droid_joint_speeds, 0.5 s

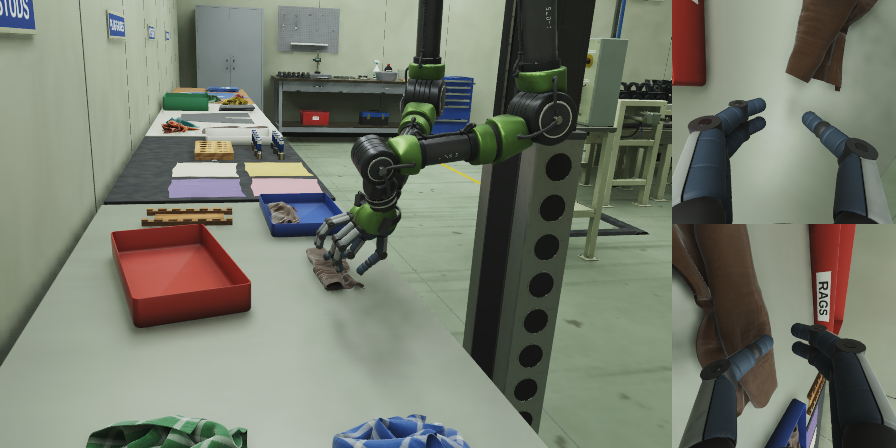R joints -58 -13 85 -16 -64 64, 370 1 876, 84 -1 -55, 55 0 84, 19, tips 0 -21 146, 12 16 147, -12 16 147. L joints 2 -18 101 17 -101 5, 352 172 897, 38 -18 -91, -91 -24 -33, 40, tips 0 29 146, 12 -28 147, -12 -28 147. Torso joints 830. Base. Camera 637 1257 1316, -22 -93 -29, -98 21 4

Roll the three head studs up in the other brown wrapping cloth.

[0.09, 0.06, -0.11, 0.01, 0.07, -0.08, 0.87, 0.000, 0.000, 0.000, 0.000, 0.000, 0.000, 0.000, 0.000, 0.000, 0.00, 0.00, 0.00, 0.00, 0.00, 0.00, 0.68, 0.000, 0.000, 0.000, 0.000, 0.000, 0.000, 0.000, 0.000, 0.000, 0.000, 0.000, 0.000, 0.000]
